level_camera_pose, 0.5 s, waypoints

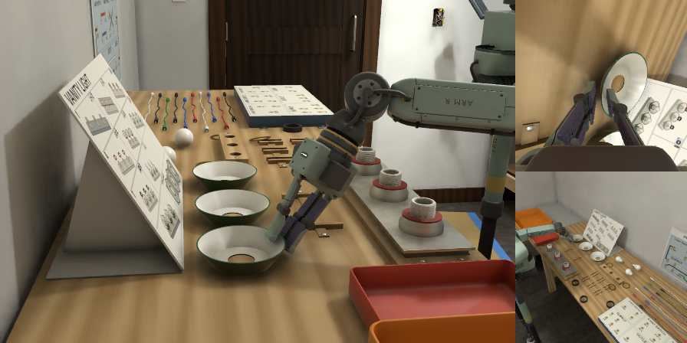R 41 370 824, -52 82 -24, -74 -57 -35, 18. Base. Camera 1253, 0 31 95, 100 -1 0
R510593456448582476426443465018 B500500500

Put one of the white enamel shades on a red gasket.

R509594456448582476426443465000
